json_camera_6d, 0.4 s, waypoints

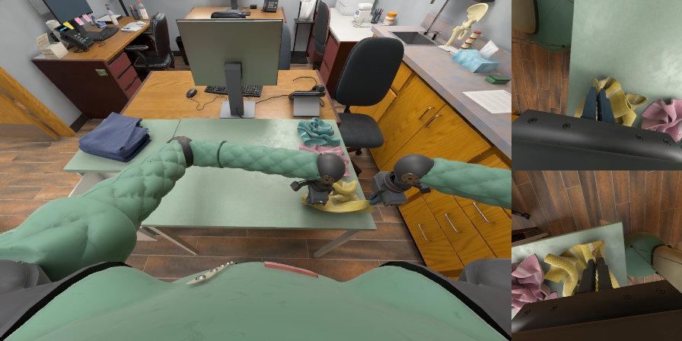R 449 116 655, 1 58 82, -1 82 -58, 6. L 210 114 660, 1 57 82, 5 -82 57, 4. Base. Head 0 54. Camera 1510, 0 -58 -82
{"right": {"position": [0.449, 0.116, 0.655], "rotation": [1.000, 0.003, -0.009, -0.008, 0.818, -0.575], "gripper": 0.006}, "left": {"position": [0.210, 0.114, 0.660], "rotation": [-0.999, -0.039, 0.034, 0.052, -0.818, 0.573], "gripper": 0.004}, "base": [0.000, 0.000, 0.000], "head": [-0.002, 0.949]}

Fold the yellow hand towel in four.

{"right": {"position": [0.446, 0.052, 0.609], "rotation": [1.000, 0.012, -0.013, -0.017, 0.844, -0.536], "gripper": 0.007}, "left": {"position": [0.202, 0.048, 0.613], "rotation": [-0.999, -0.033, 0.027, 0.043, -0.819, 0.572], "gripper": 0.002}, "base": [0.000, 0.000, 0.001], "head": [-0.002, 0.949]}
